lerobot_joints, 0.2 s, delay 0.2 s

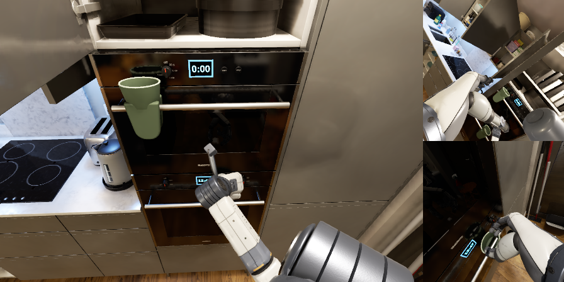R joints -4 12 15 118 -27 -89 120, 389 -426 1189, 67 -23 -71, -47 -87 -16, 34, tips 15 22 125, 23 71 126, 6 71 125, -10 40 66, -22 39 60. L joints 63 71 24 141 -70 77 -53, 240 118 1677, 21 -97 -11, -98 -21 2, 96, tips 15 12 123, 21 -106 124, 4 -106 125, -13 -107 122, -28 -104 102. Torso joints 901. Camera 99 -64 1707, 54 -59 -60, -74 -68 0
{"right_j1.pos": -4.2, "right_j2.pos": 12.2, "right_j3.pos": 14.6, "right_j4.pos": 117.5, "right_j5.pos": -27.5, "right_j6.pos": -88.9, "right_j7.pos": 120.0, "right_grip.pos": 35, "right_thumb_x.pos": 15.0, "right_thumb_y.pos": 22.1, "right_thumb_z.pos": 124.9, "right_index_x.pos": 23.4, "right_index_y.pos": 71.2, "right_index_z.pos": 125.7, "right_middle_x.pos": 6.1, "right_middle_y.pos": 71.0, "right_middle_z.pos": 125.3, "right_ring_x.pos": -10.1, "right_ring_y.pos": 40.2, "right_ring_z.pos": 65.7, "right_little_x.pos": -21.6, "right_little_y.pos": 38.8, "right_little_z.pos": 59.7, "left_j1.pos": 62.9, "left_j2.pos": 71.1, "left_j3.pos": 24.2, "left_j4.pos": 141.4, "left_j5.pos": -69.6, "left_j6.pos": 77.5, "left_j7.pos": -53.5, "left_grip.pos": 100, "left_thumb_x.pos": 15.0, "left_thumb_y.pos": 12.0, "left_thumb_z.pos": 123.1, "left_index_x.pos": 21.1, "left_index_y.pos": -105.6, "left_index_z.pos": 124.2, "left_middle_x.pos": 4.0, "left_middle_y.pos": -106.2, "left_middle_z.pos": 125.3, "left_ring_x.pos": -12.6, "left_ring_y.pos": -106.9, "left_ring_z.pos": 121.5, "left_little_x.pos": -28.1, "left_little_y.pos": -104.4, "left_little_z.pos": 102.2, "t1.pos": 901.3}

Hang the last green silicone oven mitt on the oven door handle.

{"right_j1.pos": 10.1, "right_j2.pos": 11.2, "right_j3.pos": 4.8, "right_j4.pos": 125.9, "right_j5.pos": -36.0, "right_j6.pos": -111.0, "right_j7.pos": 112.8, "right_grip.pos": 35, "right_thumb_x.pos": 15.1, "right_thumb_y.pos": 22.1, "right_thumb_z.pos": 124.9, "right_index_x.pos": 23.4, "right_index_y.pos": 71.2, "right_index_z.pos": 125.7, "right_middle_x.pos": 6.4, "right_middle_y.pos": 71.4, "right_middle_z.pos": 125.8, "right_ring_x.pos": -10.2, "right_ring_y.pos": 40.1, "right_ring_z.pos": 65.6, "right_little_x.pos": -21.4, "right_little_y.pos": 38.7, "right_little_z.pos": 59.8, "left_j1.pos": 63.1, "left_j2.pos": 71.5, "left_j3.pos": 23.9, "left_j4.pos": 141.2, "left_j5.pos": -69.5, "left_j6.pos": 77.2, "left_j7.pos": -53.6, "left_grip.pos": 100, "left_thumb_x.pos": 15.0, "left_thumb_y.pos": 12.0, "left_thumb_z.pos": 123.1, "left_index_x.pos": 21.1, "left_index_y.pos": -105.6, "left_index_z.pos": 124.2, "left_middle_x.pos": 4.0, "left_middle_y.pos": -106.2, "left_middle_z.pos": 125.3, "left_ring_x.pos": -12.6, "left_ring_y.pos": -106.9, "left_ring_z.pos": 121.5, "left_little_x.pos": -28.1, "left_little_y.pos": -104.4, "left_little_z.pos": 102.2, "t1.pos": 900.4}
